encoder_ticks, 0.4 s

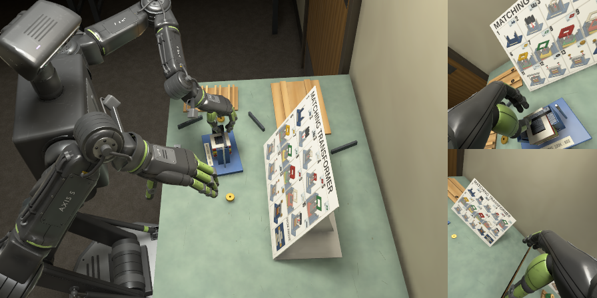R joints 35 115 15 107 118 -94 21, 287 -401 499, 0 0 -100, 100 0 0, 96, tips 15 -12 123, 21 106 124, 4 106 125, -13 107 122, -28 104 102. L joints 93 32 -106 123 44 -78 101, 447 63 127, 4 -5 -100, -100 -1 -4, 15, tips 15 -32 124, 24 -62 125, 7 -62 126, -10 -40 65, -22 -40 59. Torso joints 441. Base. Camera 301 -938 1234, 9 64 -77, 97 -22 -6
2445,3362,2215,3261,3390,984,2290,96,15,-12,123,21,106,124,4,106,125,-13,107,122,-28,104,102,3103,2417,843,3446,2545,1158,3202,15,15,-32,124,24,-62,125,7,-62,126,-10,-40,65,-22,-40,59,441,0,0,2048

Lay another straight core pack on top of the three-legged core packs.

2445,3361,2214,3262,3389,984,2291,96,15,-12,123,21,106,124,4,106,125,-13,107,122,-28,104,102,3148,2573,836,3533,2579,1279,3007,18,15,-30,124,24,-63,125,7,-63,126,-10,-40,65,-22,-39,59,441,0,0,2048
